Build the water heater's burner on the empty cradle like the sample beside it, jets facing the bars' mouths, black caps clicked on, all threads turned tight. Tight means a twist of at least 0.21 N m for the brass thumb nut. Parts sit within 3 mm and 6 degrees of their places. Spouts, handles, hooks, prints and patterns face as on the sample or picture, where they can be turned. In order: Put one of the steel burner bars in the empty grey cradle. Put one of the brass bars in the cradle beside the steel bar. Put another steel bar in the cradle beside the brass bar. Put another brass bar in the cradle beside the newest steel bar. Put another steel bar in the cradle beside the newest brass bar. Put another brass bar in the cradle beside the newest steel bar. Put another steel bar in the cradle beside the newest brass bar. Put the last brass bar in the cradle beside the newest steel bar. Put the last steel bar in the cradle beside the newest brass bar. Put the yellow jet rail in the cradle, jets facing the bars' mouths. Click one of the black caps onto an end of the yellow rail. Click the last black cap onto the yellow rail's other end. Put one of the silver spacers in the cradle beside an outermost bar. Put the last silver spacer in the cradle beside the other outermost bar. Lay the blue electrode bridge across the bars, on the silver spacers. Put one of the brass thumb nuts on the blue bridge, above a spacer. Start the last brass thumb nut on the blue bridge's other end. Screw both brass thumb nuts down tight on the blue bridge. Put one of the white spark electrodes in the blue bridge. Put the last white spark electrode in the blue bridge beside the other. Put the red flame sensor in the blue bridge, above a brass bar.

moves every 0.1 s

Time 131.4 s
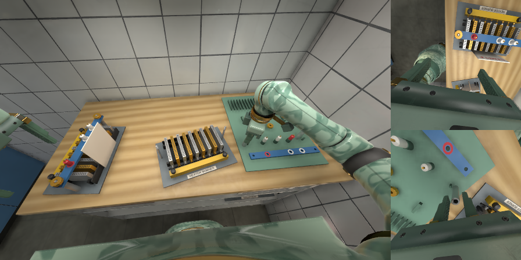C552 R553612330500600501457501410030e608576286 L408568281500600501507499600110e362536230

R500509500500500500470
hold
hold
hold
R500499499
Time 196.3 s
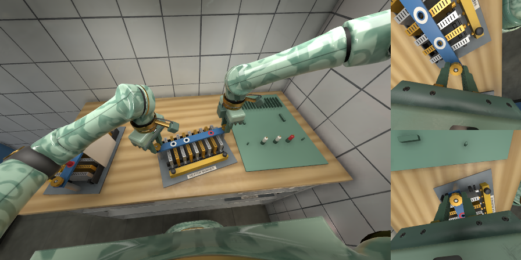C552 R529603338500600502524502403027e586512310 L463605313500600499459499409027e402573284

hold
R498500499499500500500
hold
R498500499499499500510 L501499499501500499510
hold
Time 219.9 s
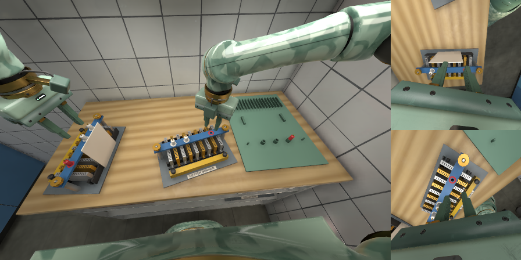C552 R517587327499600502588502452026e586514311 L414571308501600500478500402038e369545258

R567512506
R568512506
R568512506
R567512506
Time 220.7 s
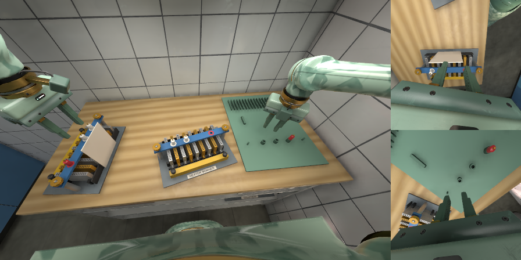C552 R575596333500600502588501452026e626528282 L414571307501600500478500402038e369545258

R566512507499500500500
R561515506
R553519505500500499500
R536521503
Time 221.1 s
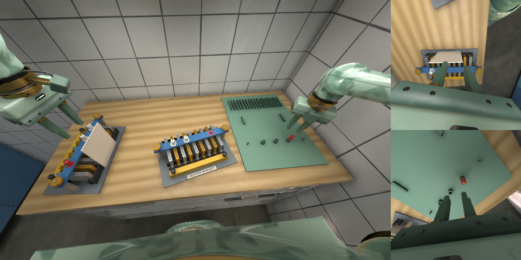C552 R600603336499600501588501452026e632533272 L414571307501600500478500402038e369545258

R519518501
R508510500
hold
hold
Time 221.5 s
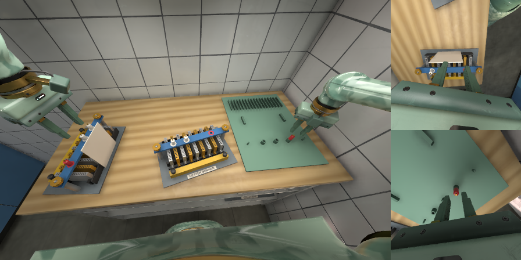C552 R606608337500600501588501452026e632535271 L414571307501600500478500402038e369545258

R500500500
R500501500
R499507499
R499514498
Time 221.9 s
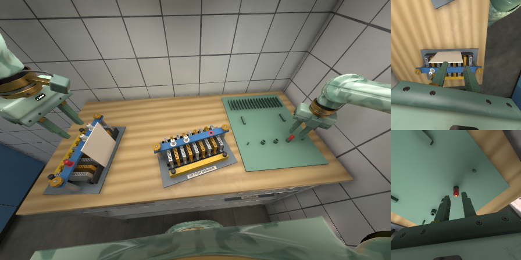C552 R605610337500600501588500452026e632535271 L414571307501600500478500402038e369545259

R500520499
R500522500
R500517499e498500504
R500508499501501500473
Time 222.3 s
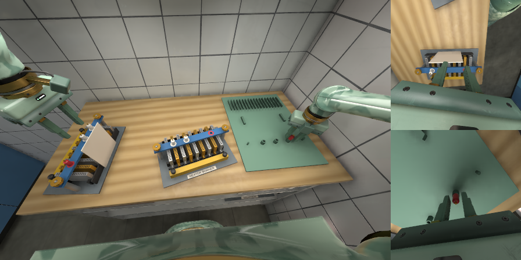C552 R605618336500600501588500452026e631537273 L414571308501600500478500402038e369545258

hold
R500500499500500500500
R500500500
R500499500
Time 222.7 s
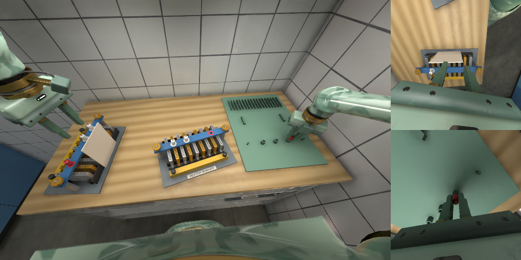C552 R605619337500600501587500452013e631536274 L414571308501600500478500402038e369545259

R500492500
R499483500
R494472499
R486464499
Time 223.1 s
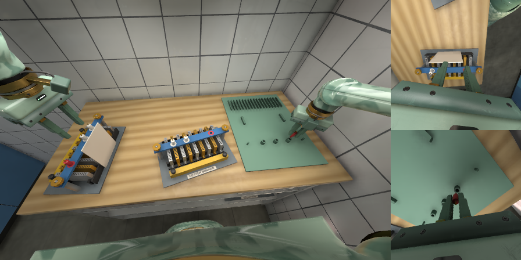C552 R603610336500600502587501451013e632535272 L414571308501600500478500402038e369545259

R470468499
R453477498
R444483498
R441486498e483486529
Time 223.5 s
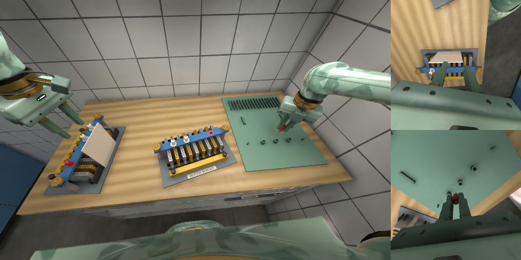C552 R583600336501600502587500451013e629531278 L414571308501600500478500402038e369545259

R439486498
R439486498
R439487497
R440487498
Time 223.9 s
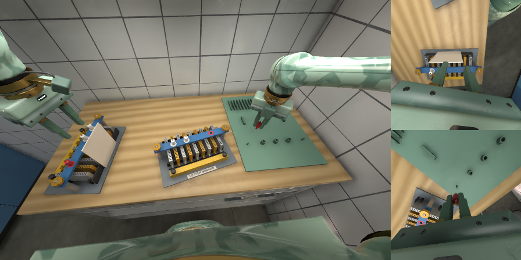C552 R556594335501600501587500451013e617525293 L414571308501600500478500402038e369545259

R440487498
R440486498
R440487497
R442490497
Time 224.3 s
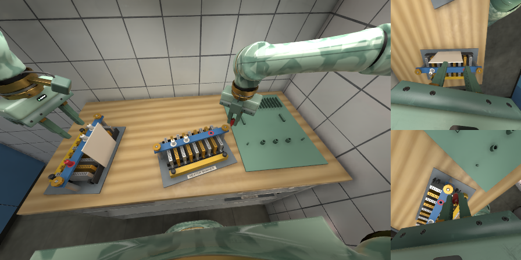C552 R530589333500600501587500452013e598519306 L414571308501600500478500402038e369545259

R450503498
R460516498
R476520499
R490517500
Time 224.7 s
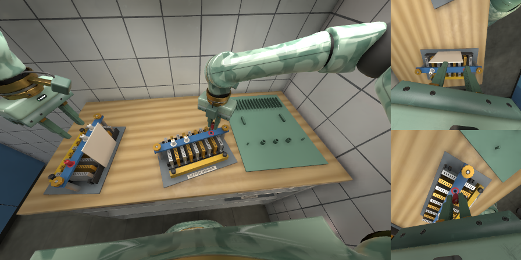C552 R515595332500600501587500452013e583520313 L414571308501600500478500402038e370545258

R498510500
hold
hold
hold
R500502499
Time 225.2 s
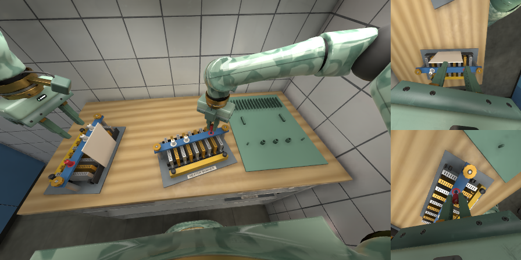C552 R515597333500600501587501452013e582522314 L414571308501600500478500402038e369545259

R500505499500500499500
R500507499
R500507499
R500508499
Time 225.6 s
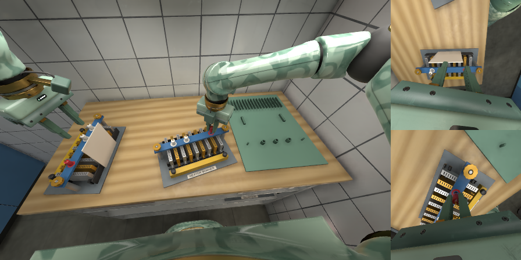C552 R515599332501600501587500452013e581523314 L414571308501600500478500402038e369545258

R500509499
R500508500
R500505500
hold
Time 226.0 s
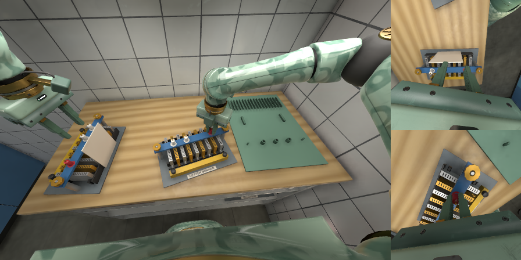C552 R514603332500600501587500452013e581525315 L414571308501600500478500402038e369545258

R501501499
hold
hold
R500499500500500500510
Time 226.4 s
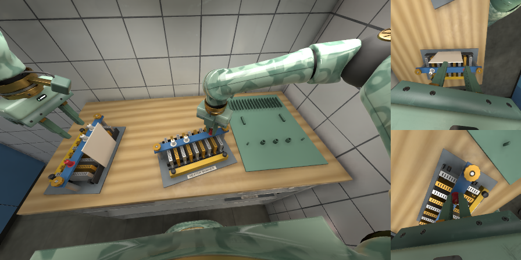C552 R515603332500600501587500452013e581525315 L414571308501600500478500402038e369545259

R500499500500500500508
hold
hold
R500498499
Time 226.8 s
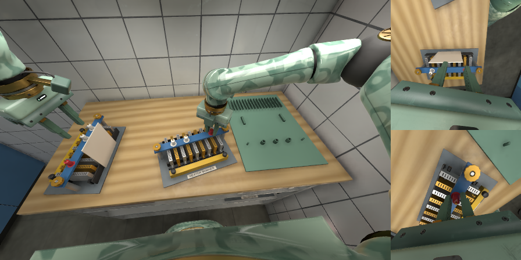C552 R515603332500600501587500452021e581525315 L414571308501600500478500402038e369545259

R501490500
R506481501500500500538
R522472507
R538468513
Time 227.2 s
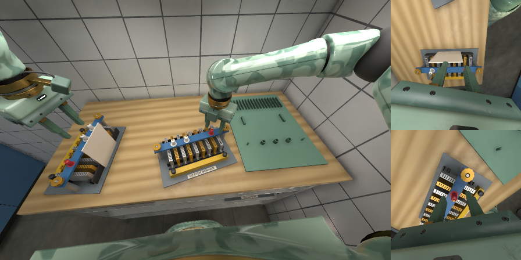C552 R519596334501600502588500452059e586521313 L414571308501600500478500402038e370545259

R552469517
R558473520500500500500
R558475520
R553477518
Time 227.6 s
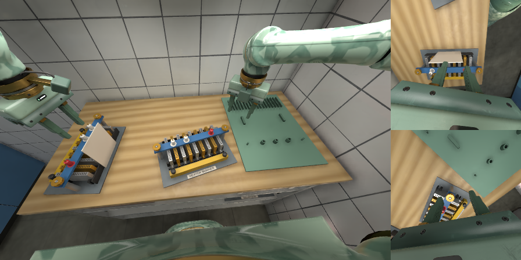C552 R542583342500600502588501452059e603517303 L414571308501600500478500402038e369545258

R540483514
R526489509
R513494504
hold
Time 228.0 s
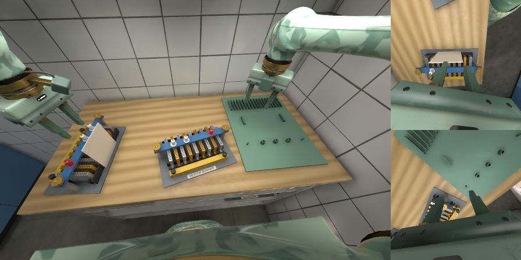C552 R555578347500600501587501452059e609517298 L414571308501600500478500402038e369545258

hold
hold
hold
hold
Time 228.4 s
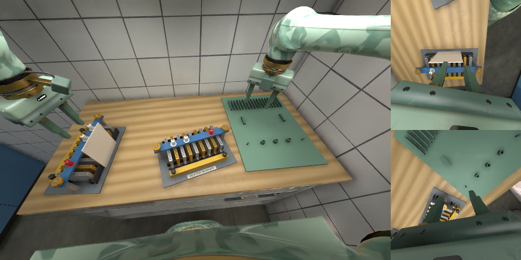C552 R555578347500600502587500451059e609517298 L414571308501600500478500402038e369545259

hold
hold
hold
hold
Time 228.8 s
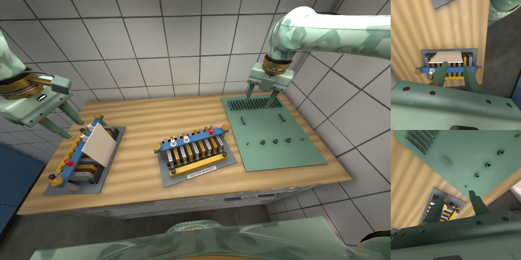C552 R555578347501600502587500451059e609517298 L414571308501600500478500402038e369545259

done
